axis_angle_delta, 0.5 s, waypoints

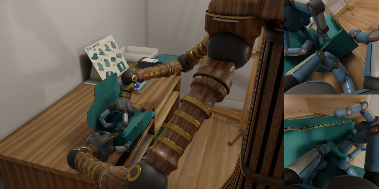R 560 84 52, 3 57 -82, 74 54 40, 17, tips 0 -2 180, 35 0 133, 0 34 132, -34 0 132. L 553 117 43, -6 -95 -31, -100 6 0, 156, tips 0 75 180, -26 0 110, -1 -100 178, 16 0 140. Base. Camera 41 1087 803, 32 -84 -43, -94 -35 0

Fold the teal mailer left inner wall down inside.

right position: 0.1 2.8 -0.9; rotation: -1.00 0.04 0.03 1.8; gripper: 1.7; thumb: 0.0 0.0 -0.1; index: 0.0 0.0 0.1; middle: 0.0 0.0 0.0; ring: 0.0 0.0 0.0
left position: 0.0 -0.1 0.0; gripper: 14.0; thumb: 0.0 -0.9 -0.1; index: 0.1 0.0 0.4; middle: 0.1 1.4 0.3; ring: 0.8 0.0 -1.3
base: 0.0 0.0 0.0
